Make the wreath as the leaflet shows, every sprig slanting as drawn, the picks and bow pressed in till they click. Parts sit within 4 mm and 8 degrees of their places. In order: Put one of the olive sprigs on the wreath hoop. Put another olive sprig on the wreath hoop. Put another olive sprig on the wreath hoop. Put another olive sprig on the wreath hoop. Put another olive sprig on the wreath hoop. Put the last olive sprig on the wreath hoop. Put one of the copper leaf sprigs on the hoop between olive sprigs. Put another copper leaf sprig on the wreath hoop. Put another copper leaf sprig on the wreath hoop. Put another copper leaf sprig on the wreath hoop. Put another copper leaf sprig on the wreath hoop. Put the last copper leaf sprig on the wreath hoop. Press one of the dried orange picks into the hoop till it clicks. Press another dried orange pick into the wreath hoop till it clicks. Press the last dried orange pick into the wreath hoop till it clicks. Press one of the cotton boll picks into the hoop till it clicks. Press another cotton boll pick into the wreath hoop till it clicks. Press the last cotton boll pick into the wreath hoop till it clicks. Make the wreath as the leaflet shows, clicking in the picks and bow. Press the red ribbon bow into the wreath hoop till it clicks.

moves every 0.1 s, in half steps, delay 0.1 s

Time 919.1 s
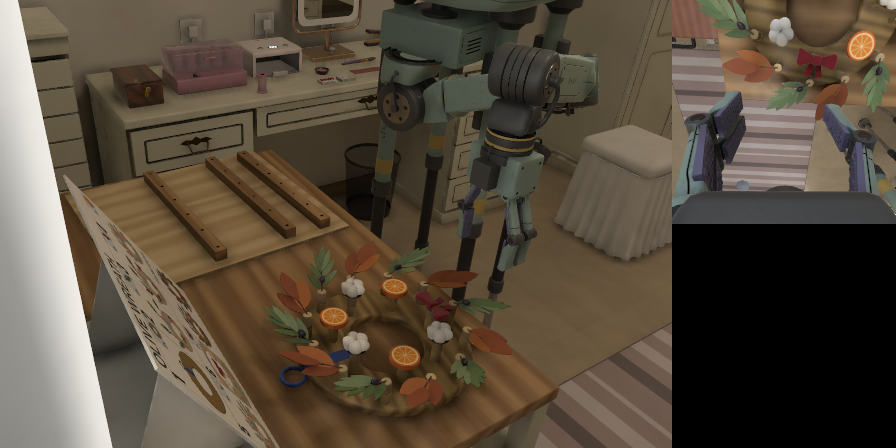C531 R563619438500600498444501583080e608582513

hold
hold
hold
hold
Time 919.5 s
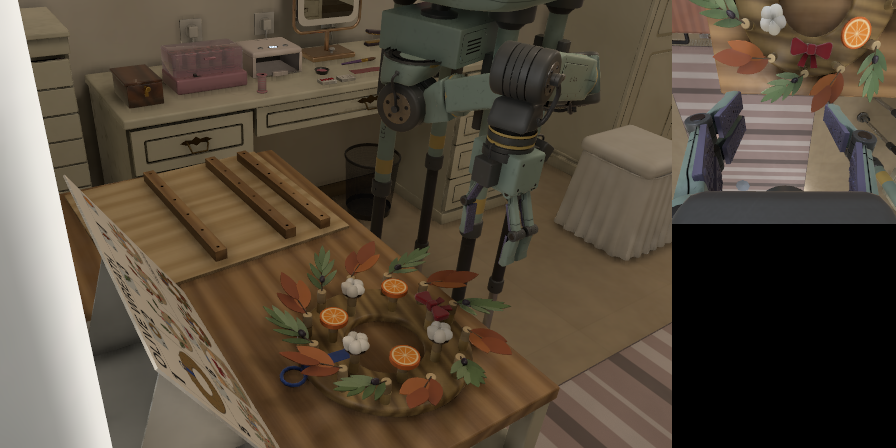C531 R563618438500600500444500583080e608582513

hold
hold
hold
hold
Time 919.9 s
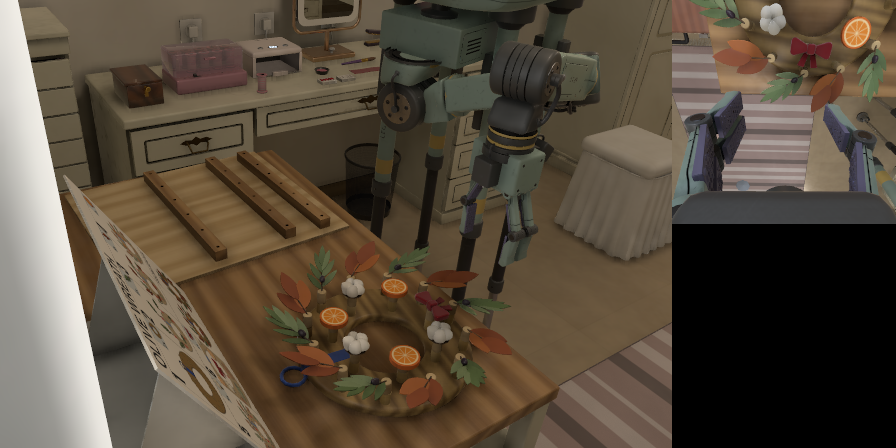C531 R563619438500600500444500583080e608582513

hold
hold
hold
hold
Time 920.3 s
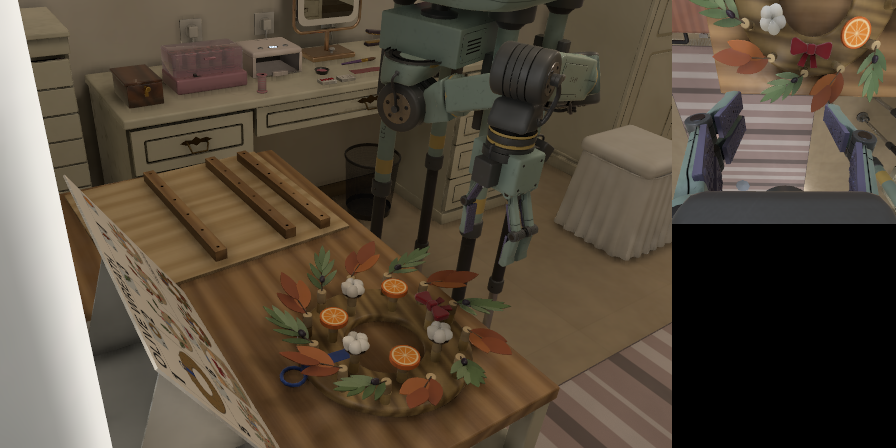C531 R563619438500600500444500583080e608582513

done
